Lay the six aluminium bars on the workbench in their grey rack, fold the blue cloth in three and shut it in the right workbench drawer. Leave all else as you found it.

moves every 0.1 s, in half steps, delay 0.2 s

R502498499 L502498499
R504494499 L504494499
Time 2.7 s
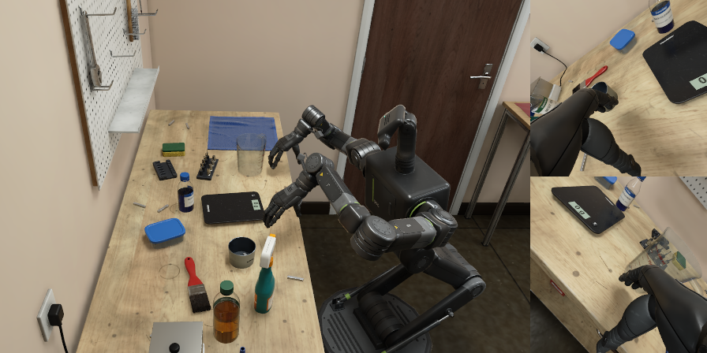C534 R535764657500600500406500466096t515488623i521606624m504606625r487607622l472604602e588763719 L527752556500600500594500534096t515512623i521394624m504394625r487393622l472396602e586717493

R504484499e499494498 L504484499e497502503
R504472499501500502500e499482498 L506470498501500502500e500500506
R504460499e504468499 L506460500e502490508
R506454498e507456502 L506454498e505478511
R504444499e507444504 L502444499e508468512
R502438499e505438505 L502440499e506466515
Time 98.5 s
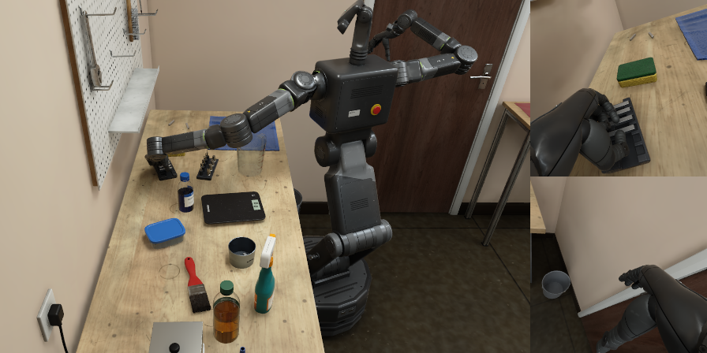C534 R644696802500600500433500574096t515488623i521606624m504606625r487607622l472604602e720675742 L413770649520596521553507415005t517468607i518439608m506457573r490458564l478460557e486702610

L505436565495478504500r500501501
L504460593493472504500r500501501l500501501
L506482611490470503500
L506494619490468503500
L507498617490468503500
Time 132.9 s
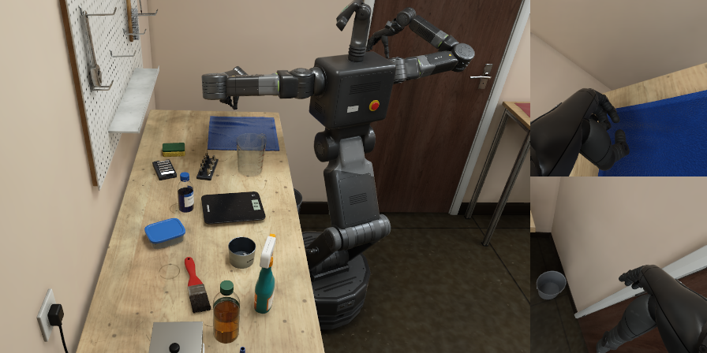C534 R645696812500600500433500574096t515488623i521606624m504606625r487607622l472604602e720676752 L471755756502600496547496412004t517467607i518439608m506457574r490460566l479461559e462687662

L451500394
L449500394
L449500394498502501500
L449500394e556490421
L449500394498502499500e559492424
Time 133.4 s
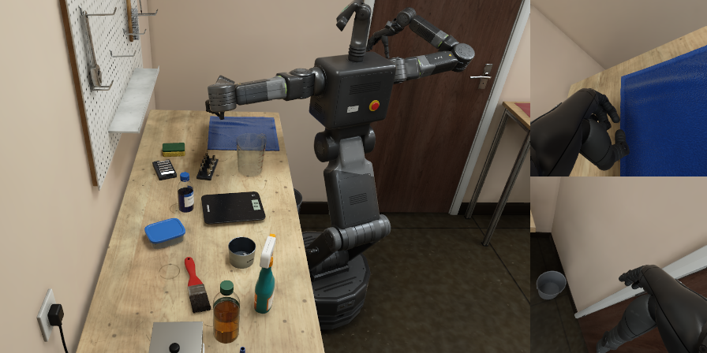C534 R645696812500600500433500574096t515488623i521606624m504606625r487607622l472604602e720676752 L457755727503600495546494411004t517467607i518439608m506457574r490460566l479461559e475683630

L450502396498502499500e556494437
Re500500500 L447502395498502499500
L450500396498504499500
L449498394e545498461
L449502394e543510464
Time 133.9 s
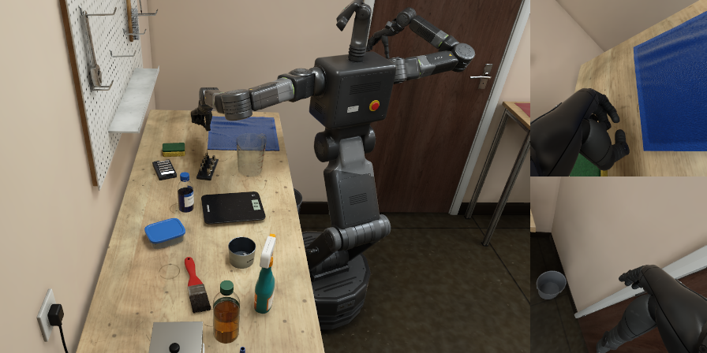C534 R645696811500600500433500574096t515488623i521606624m504606625r487607622l472604602e720675752 L445756700503600494545493411004t517467607i518439608m506457574r490460566l479461559e488681615

L450500396498502499500e536518473
L449500394e529518479
L450500396496504501500e524522482
L449500394
L450500396498502499500
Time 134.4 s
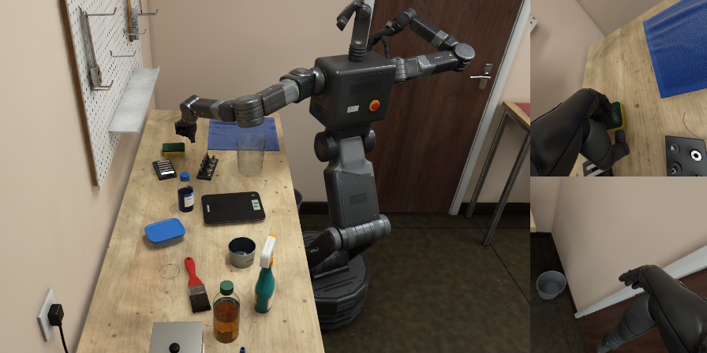C534 R645696812500600500433500574096t515488623i521606624m504606625r487607622l472604602e720676752 L432756673504600493543492410004t517467607i518439608m506457574r490460566l479461559e497685608

L450502396498502499500
L454510401
L458522410
L471542440
L485552471
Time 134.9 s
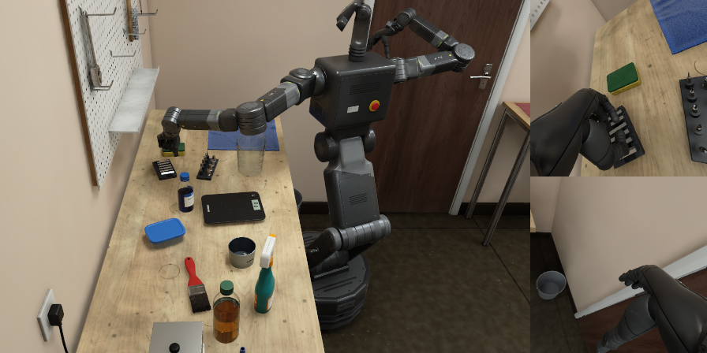C534 R645696812500600500433500574096t515488623i521606624m504606625r487607622l472604602e720676752 L420757646504600492541491409004t517467607i518439608m506457574r490460566l479461559e497690608

L494536495
L500514500
hold
hold
hold
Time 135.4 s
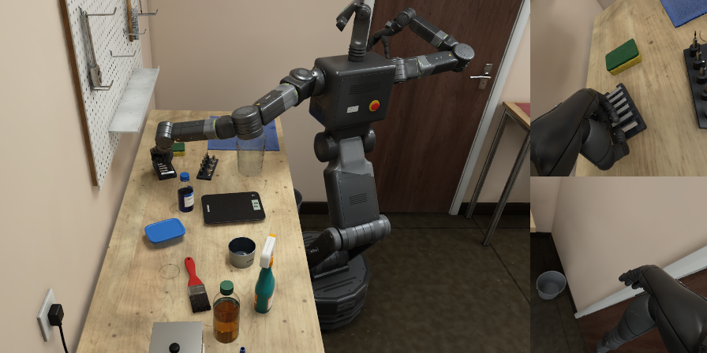C534 R645696812500600500433500574096t515488623i521606624m504606625r487607622l472604602e720676752 L417766640504600491541490409004t517467607i518439608m506457574r490460566l479461559e495694610

hold
L499498504
L500498506
hold
L502498506
L501498504
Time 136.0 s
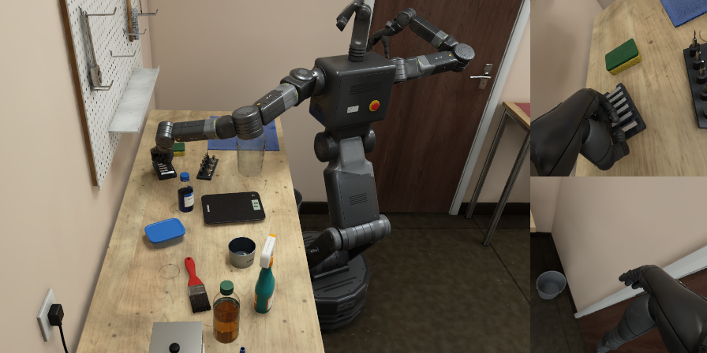C534 R645696812500600500433500574096t515488623i521606624m504606625r487607622l472604602e720676752 L417766640504600491541490409004t517467607i518439608m506457574r490460566l479461559e495694610

hold
hold
L500512500488502495500
L499524498481502491500
L499524498483502493500
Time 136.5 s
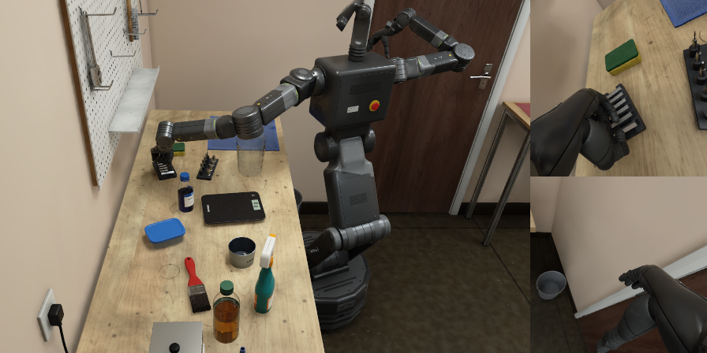C534 R645696812500600500433500574096t515488623i521606624m504606625r487607622l472604602e720676752 L417766640504599491541490410004t517467607i518439608m506457574r490460566l479461559e495694610

L501518496
L503508495
L504500493
L506496492
L507496494
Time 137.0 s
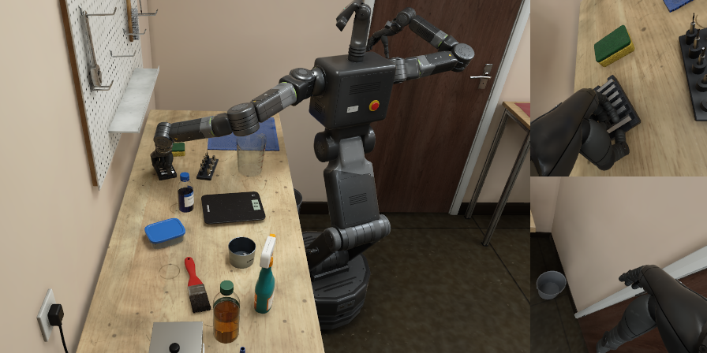C534 R645696812500600500433500574096t515488623i521606624m504606625r487607622l472604602e720676752 L418771638508598481539480410004t517467607i518439608m506457574r490460566l479461559e491693613

L505490496
L501482498
L500470500
L501464502
L502474501
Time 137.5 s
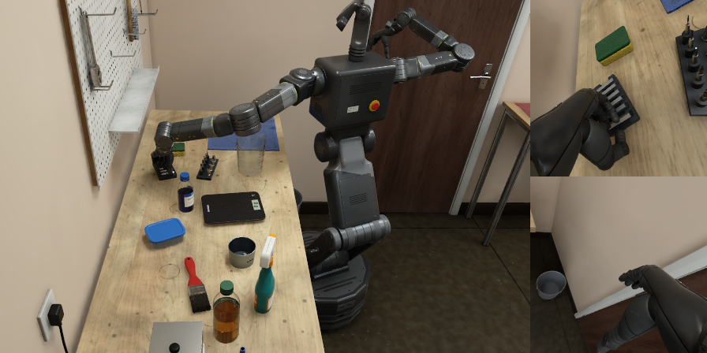C534 R645696812500600500433500574096t515488623i521606624m504606625r487607622l472604602e720676752 L418768637508598481540480410004t517467607i518439608m506457574r490460566l479461559e493692611

hold
hold
hold
L495508510
L493516517
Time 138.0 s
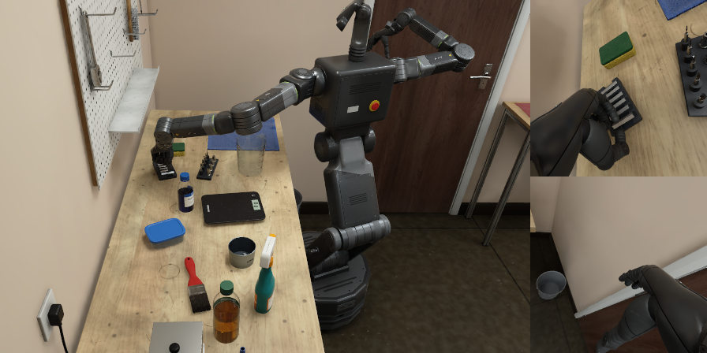C534 R645696812500600500433500574096t515488623i521606624m504606625r487607622l472604602e720676752 L419765637508598481540480410004t517467607i518439608m506457574r490460566l479461559e493690611

L493520517
L495522512
L498520509
L499516504
L501510502
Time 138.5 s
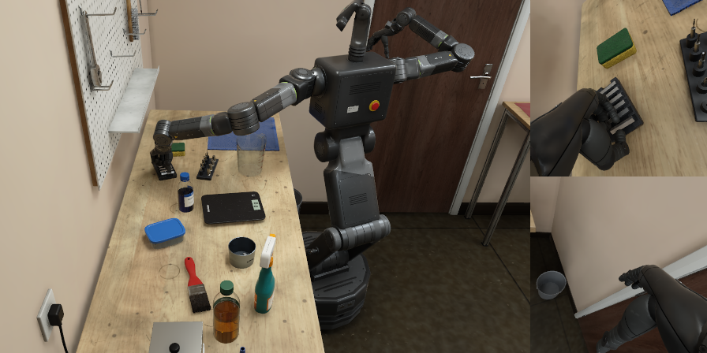C534 R645696812500600500433500574096t515488623i521606624m504606625r487607622l472604602e720676752 L417769639508598481539480410004t517467607i518439608m506457574r490460566l479461559e491692613

L500506500
L502502499
L503500497
L505500496
L503500495
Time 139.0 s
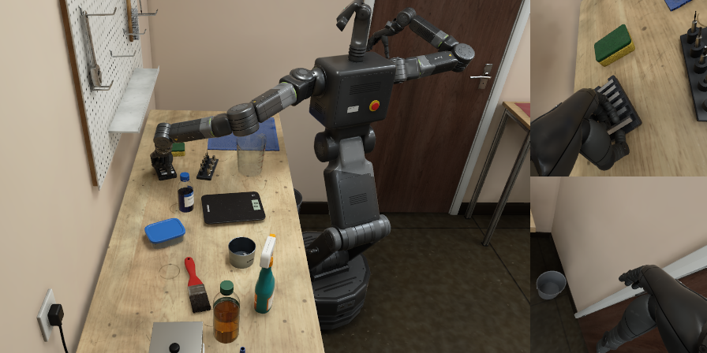C534 R645696812500600500433500574096t515488623i521606624m504606625r487607622l472604602e720676752 L417772639508598482540480410004t517467607i518439607m506457574r490460566l479461559e491693613

L503500495
L503498495i499499501
L503498495
L503498495
L503496497
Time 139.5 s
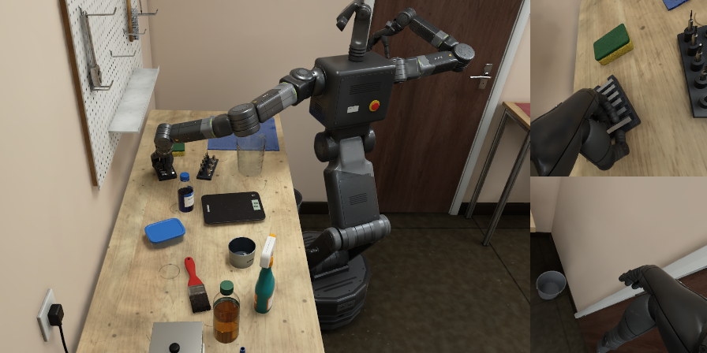C534 R645696812500600500433500574096t515488623i521606624m504606625r487607622l472604602e720676752 L418771638508598482539480410004t517467607i518438608m506457574r490460566l479461559e492693613

L502494499
L501486502i500501500
L501478502
L501470502
L501468502
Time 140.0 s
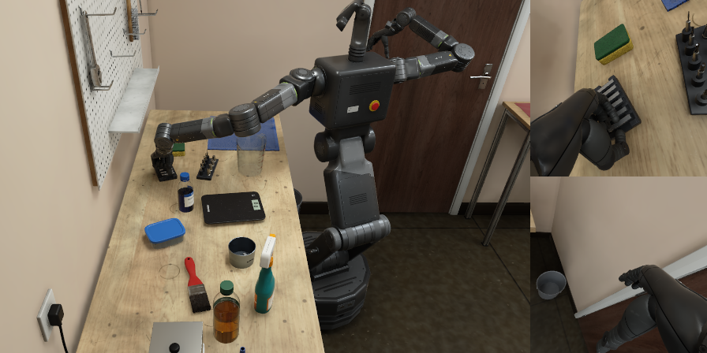C534 R645696812500600500433500574096t515488623i521606624m504606625r487607622l472604602e720676752 L418769637508598481540480410004t517467607i518439608m506457574r490460566l479461559e492692612

L501478504
hold
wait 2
Lt500501501i500499502
Lt500507508i499490511m500499509r500501505l500501501
Lt501520517i498475517m499487534r499499525l501502515
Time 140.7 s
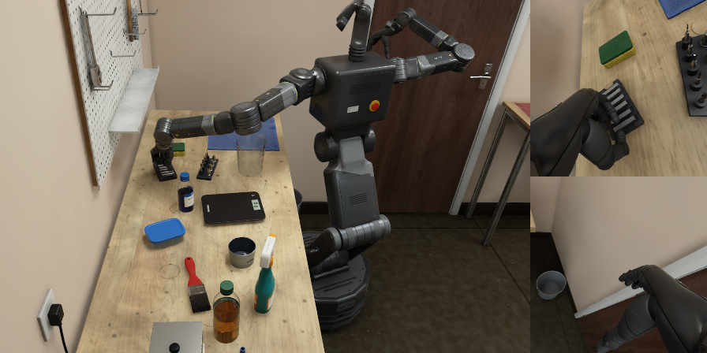C534 R645696812500600500433500574096t515488623i521606624m504606625r487607622l472604602e720676752 L418765637508598481540480410004t517467607i518439608m506457574r490460566l479461559e493691611

Lt501534516i501463513m498456548r496473550l499490538
Lt499534508i504469504m498442538r496440548l493458546
Lt497524500i503486499m499451516r498440527l492438528
Lt497512497i503494498r501465506l495450505
Lm500486499r501486498l499475494
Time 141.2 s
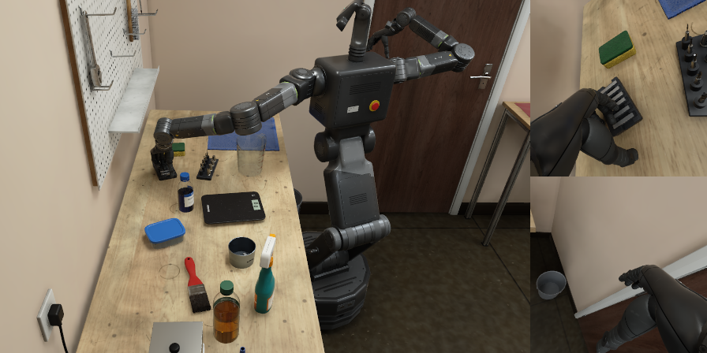C534 R645696812500600500433500574096t515488623i521606624m504606625r487607622l472604602e720676752 L418765637508598481540480410075t518500625i518401626m504419624r487435617l477450599e493691611

Lt499502499m500495499r500492499l500489495
Lr500494499
Lm501497499
hold
hold
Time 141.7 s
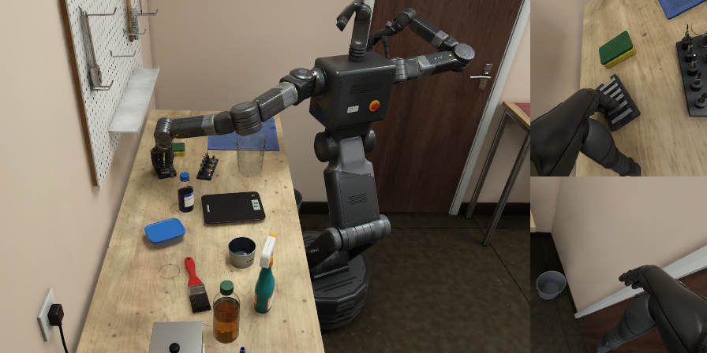C534 R645696812500600500433500574096t515488623i521606624m504606625r487607622l472604602e720676752 L418765637508598482540480410096t515512623i521399626m504394625r487393622l472396602e493691611

Li500495498m500498500
Li500494498
L503496503t500492502i500498500m500503501r500502500l500501501
L526482505500500500500t500486502i500506500m500509501r500508500l500505503
L556462504500498500500t500483501i500512500m500513500r500512500l500508504
L579444505502498501500t500488500i500512500m500511500r500512500l501508504
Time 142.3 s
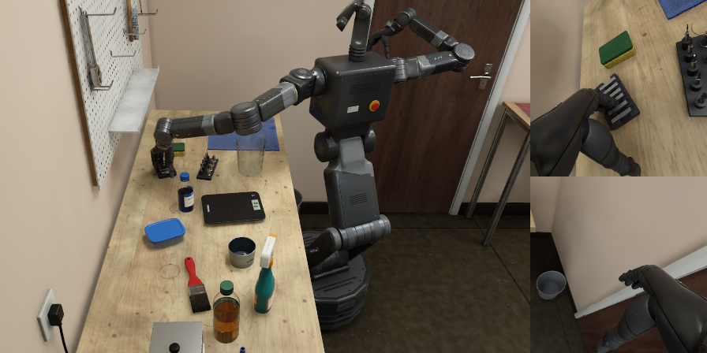C534 R645696812500600500433500574096t515488623i521606624m504606625r487607622l472604602e720676752 L418765637508598482540480410096t515511623i521396625m504393625r487394622l472396602e493691611

L589432511t500490500i500511500m500511500r500512500l501508504
L577434533502498501500t500488500i500513500m500512500r500512500l500508503
L557442558t500486500i500512500m500512500r500512500l500509502
L547464586502498499500t500489500i500512500m500512500r500512500l500511501
L547486601504498499500t500498500i500505500m500512500r500511500l500512500
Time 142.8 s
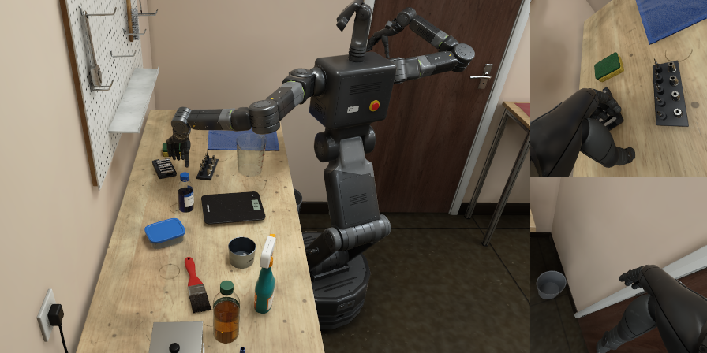C534 R646696811500600500433500574096t515488623i521606624m504606625r487607622l472604602e720676752 L436752639507598483541482411061t515489625i521415625m504412625r488413622l472408608e510682601

L551498608t500498500i500505500m500505500r500505500l500511500
L553500607502498501500t500498500i500503500m500505500r500504500l500504500
L556500609502498501500m500500499l500503500
L556498609504498501500t501500500m500502500e470486517
L554498609t500498500i500501500e462492520
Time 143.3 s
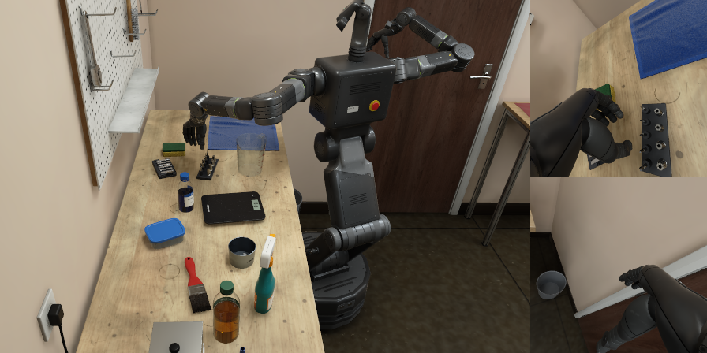C534 R645696812500600500433500574096t515488623i521606624m504606625r487607622l472604602e720676752 L450748666506599485543483411037t515479625i521428625m504427625r488427622l472425609e509673602

L552498610504498501500t500494499i500504500m500503500e455496524
L551500608t500499500i501500500m500501500e445502531
L551500608502498501500i500499500e438512537
Re501496496 L553500607502498501500i500498500e431522548
L554500609502498501500e424528558
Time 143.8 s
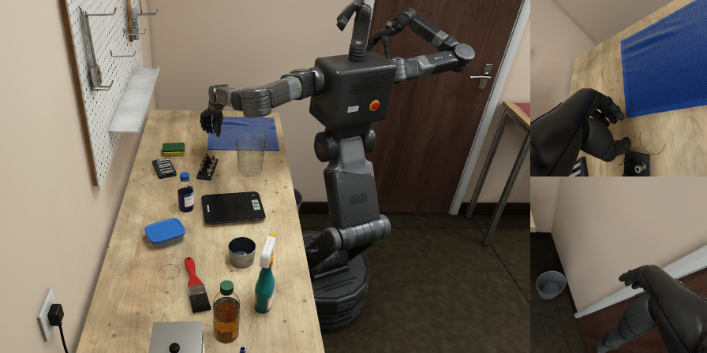C534 R645696812500600500433500574096t515488623i521606624m504606625r487607622l472604602e720676752 L462748690506599487544486411031t515475624i521430625m504429625r488428622l472426609e499673608

L552496610504496501500e421532570
L553500607
L554500609502498501500
L554500609502498501500
L554500609502498501500
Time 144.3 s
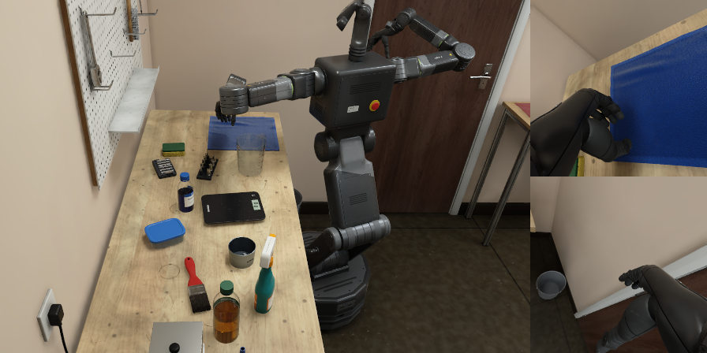C534 R646696812500600500433500574096t515488623i521606624m504606625r487607622l472604602e720675751 L475748717505599489545488412034t515477625i521428625m504428625r488428622l472426609e480680624

L553500607504498501500
L553498607504498501500
L553500607502498501500e465520642
L553500607502498501500e481520646
L553498607502498501500e492516640
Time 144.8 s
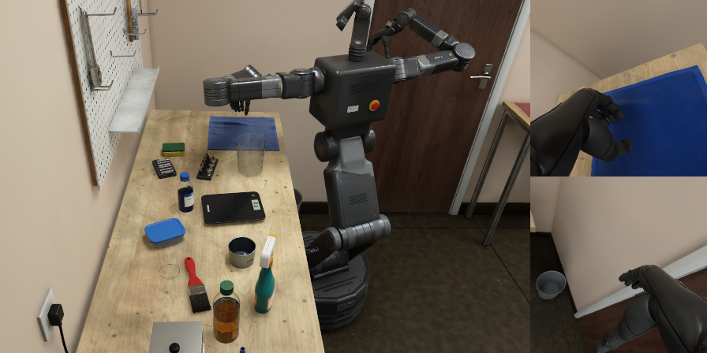C534 R645696812500600500433500574096t515488623i521606624m504606625r487607622l472604602e721675751 L490748746504600492547491412034t515477625i521428625m504428625r488428622l472426609e462688663

L553500607502498501500
L553500605
L553498607502498501500
L553498605505498503500
L553500605
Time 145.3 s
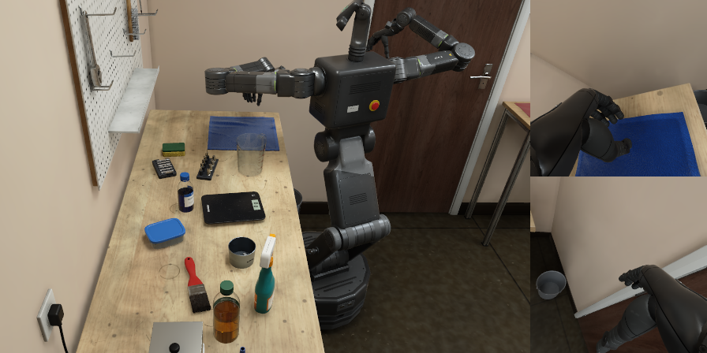C534 R645696812500600500433500574096t515488623i521606624m504606625r487607622l472604602e721675751 L502748771503600493548493413034t515477625i521428625m504428625r488428622l472426609e462692691

L552500603e548506605
L552498603504498501500e555500600
L553498605
L552500603504498501500
L552498603
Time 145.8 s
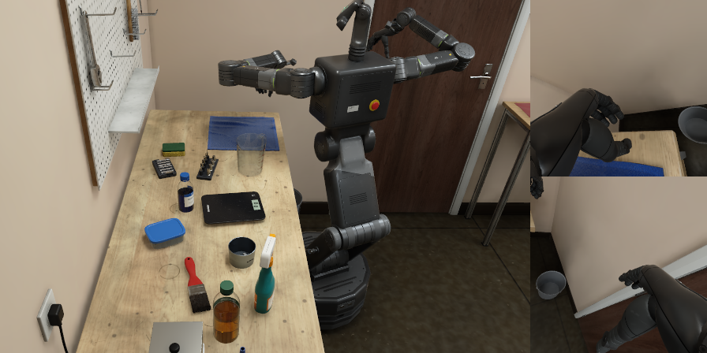C534 R646696812500600500433500574096t515488623i521606624m504606625r487607622l472604602e721675751 L516748798502600496550495413034t515477625i521428625m504428625r488428622l472426609e474694719

L553498605505498503500
L550500604e590500577
L548518596e591506567
L539538582504498501500e587516553
L526558553
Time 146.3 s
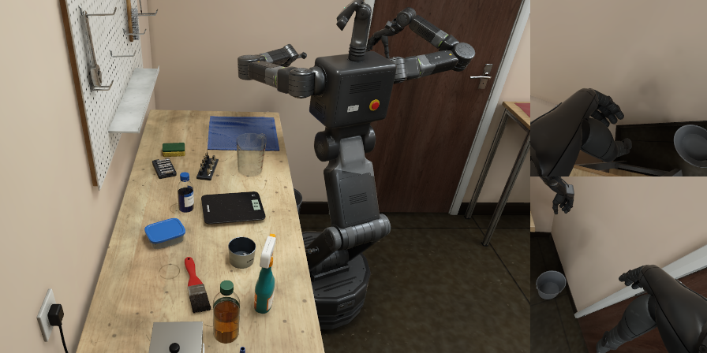C534 R646696812500600500433500574096t515488623i521606624m504606625r487607622l472604602e721675751 L529749825501600498551498414034t515477625i521428625m504428625r488428622l472426609e493695741

L509562522
L499544502502500501500
L497518497
hold
hold
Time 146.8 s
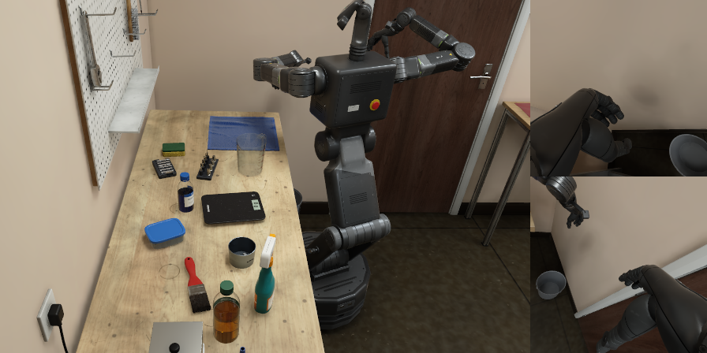C534 R645696812500600500433500574096t515488623i521606624m504606625r487607622l472604602e720675751 L535761837500600499552499414034t515477625i521428625m504428625r488428622l472426609e507701748

hold
hold
hold
L496498495
L496498493
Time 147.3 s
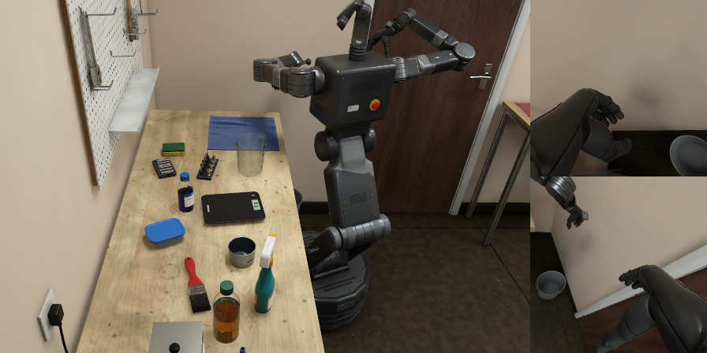C534 R646696812500600500433500574096t515488623i521606624m504606625r487607622l472604602e721675751 L535761837500600499552500414034t515477625i521428625m504428625r488428622l472426609e507701748

hold
hold
hold
B500500501
B499499506
B497499515
